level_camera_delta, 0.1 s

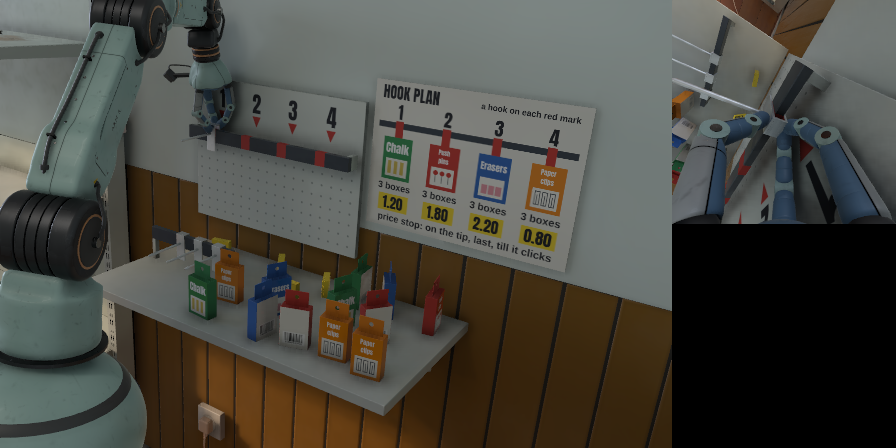R -257 313 1524, 11 98 18, 53 -21 82, 10, tips 0 -27 146, 5 3 146, -6 3 146. Base. Camera 626, 2 34 94, 100 -6 0

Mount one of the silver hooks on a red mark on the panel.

R500506500501500499497t500513495i485492490m515492490 B500500500
